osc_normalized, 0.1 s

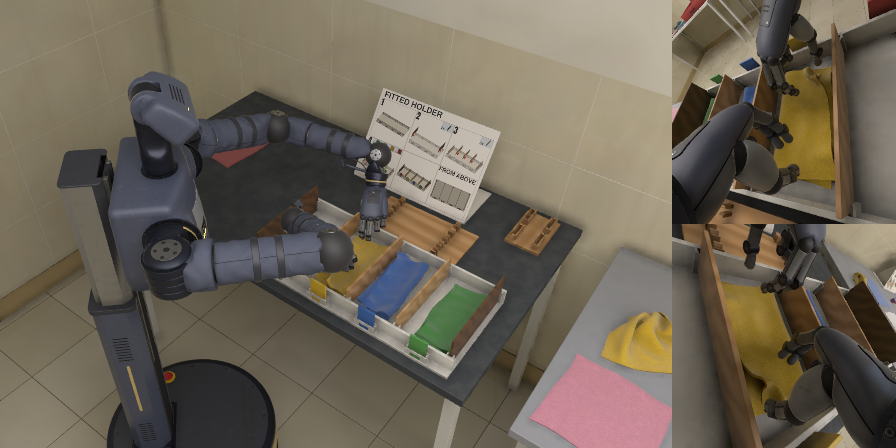R 456 60 42, 1 0 -100, 100 1 1, 56, tips 15 12 124, 24 83 125, 6 82 125, -10 40 66, -21 40 59. L 567 165 71, 1 3 -100, 27 96 3, 28, tips 15 -25 124, 24 -68 125, 6 -68 125, -10 -40 66, -21 -39 60. Base. Camera 233 -1217 1336, 13 74 -66, 99 -15 2

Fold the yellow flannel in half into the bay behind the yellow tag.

[0.000, 0.000, 0.000, 0.000, 0.000, 0.000, -0.21, 0.000, 0.000, 0.000, 0.000, 0.000, 0.000, 0.000, 0.000, 0.000, 0.000, 0.000, 0.000, 0.000, 0.000, 0.000, 0.000, 0.000, 0.000, 0.000, 0.000, 0.000, 0.42, 0.000, 0.000, 0.000, 0.000, 0.000, 0.000, 0.000, 0.000, 0.000, 0.000, 0.000, 0.000, 0.000, 0.000, 0.000, 0.000, 0.000, 0.000]
